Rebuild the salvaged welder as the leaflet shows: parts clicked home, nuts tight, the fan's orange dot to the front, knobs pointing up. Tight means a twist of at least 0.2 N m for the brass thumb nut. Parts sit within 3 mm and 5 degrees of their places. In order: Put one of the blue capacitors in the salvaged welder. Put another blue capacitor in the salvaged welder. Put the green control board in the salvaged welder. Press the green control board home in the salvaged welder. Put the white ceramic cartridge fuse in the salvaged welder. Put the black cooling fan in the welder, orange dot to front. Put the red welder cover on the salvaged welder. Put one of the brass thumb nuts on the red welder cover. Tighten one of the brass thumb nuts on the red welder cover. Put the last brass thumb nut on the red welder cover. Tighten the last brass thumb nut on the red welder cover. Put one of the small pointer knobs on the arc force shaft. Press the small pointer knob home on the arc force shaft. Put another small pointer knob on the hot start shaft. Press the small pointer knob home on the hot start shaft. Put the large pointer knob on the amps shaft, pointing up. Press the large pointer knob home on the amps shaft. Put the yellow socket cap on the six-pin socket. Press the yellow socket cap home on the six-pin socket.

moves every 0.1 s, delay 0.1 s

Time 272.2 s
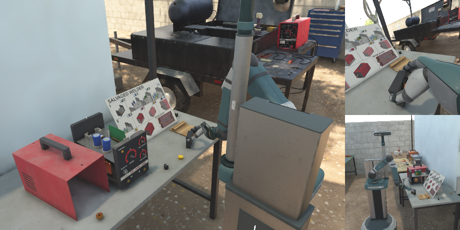C526 R520685557420557518522500598066t515507624i521588625m504588625e569572503

R500489500t501522498i500484499m500491499
R500482499
R500477499
R500476500i499485499
R500479500
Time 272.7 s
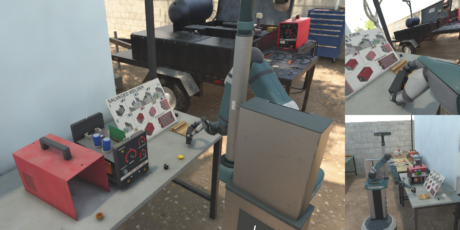C526 R520677557420557518522500598065t515508624i521587625m504588625e572566499

R500487500
hold
hold
hold
R515492501499502497500
R530483502497504494500
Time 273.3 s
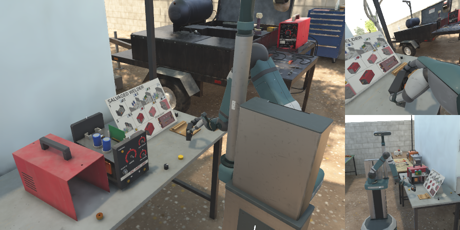C526 R520673557420557518522500598065t515508624i521587625m504587625e575562495

R543476503495506493500
R549474504494507492500
R552472504494508491500
R553471504493508491500
R554472505493508491500
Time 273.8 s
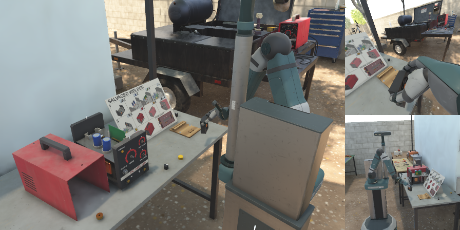C526 R542661559430568520533505594065t515508624i521587625m504587625e591550481

R554472506493508492500
R555472506492509492500
R555471506491509493500
R555471506491509493500
R555472506491509494500
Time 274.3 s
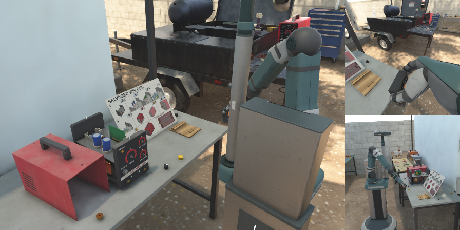C526 R570647561443580519548513587065t515508624i521587625m504587625e603543462

R556472506491509495500
R556472506491509495500
R552475506491508496500
R547477505492507497500
R540481504493505497500
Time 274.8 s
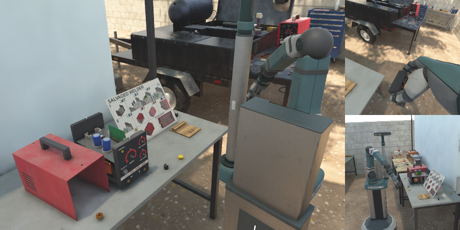C526 R597633563453587514562521575065t515508624i521587625m504587625e606542453

R531485503495504498500
R519492502497503499500
Rt502523498
hold
hold
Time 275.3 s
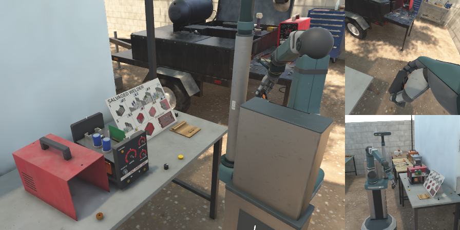C526 R610627564456589510567526569065t515508624i521587625m504587625e607542454

hold
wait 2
B500500498
B500500497
B499500498
B495500499
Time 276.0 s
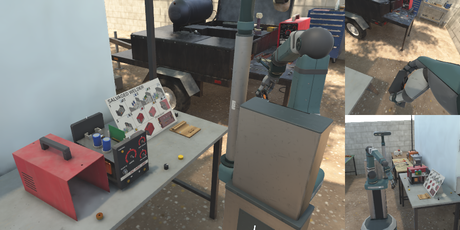C526 R611627564456589510568525569065t515508624i521587625m504587625e607542454

B489500500
B483500500
B478500501
B472500501
B466500501
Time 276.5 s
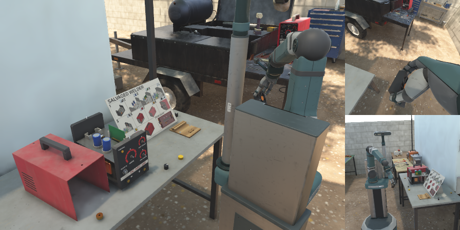C526 R605627559456589510568525569065t515508624i521587625m504587625e602542450

B460500501
B456500501
B451500501
B447500501
B442500501
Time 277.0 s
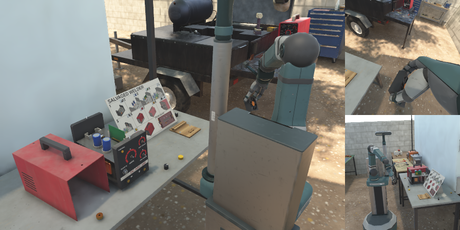C526 R589627543456589510568526569065t515508624i521587625m504587625e587542435

B439500500
B435500500
B432500500
B429500500
B428500500
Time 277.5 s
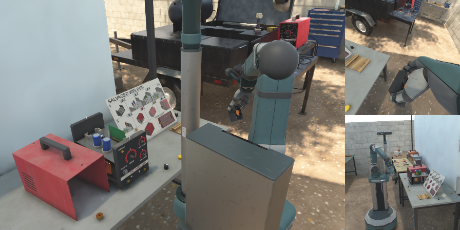C526 R567627521456589510568525569065t515508624i521587625m504587625e563542411

B426500500
B425500499
B425500499
B425500500
B425500500
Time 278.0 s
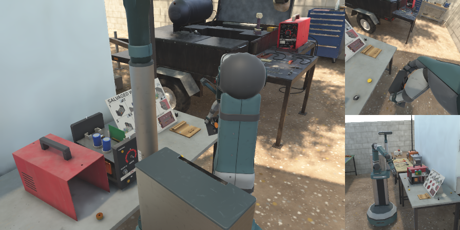C526 R537627491456589510568525569065t515508624i521587625m504587625e536542384

B425500500
B427500500
B429500500
B431500500
B433500500
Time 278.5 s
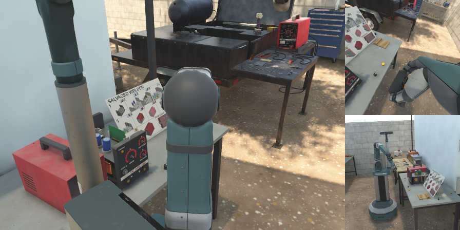C526 R509627463456589510568525569065t515508624i521587625m504587625e508542356

B436500500
B441500500
B445500500
B449500500
B453500500
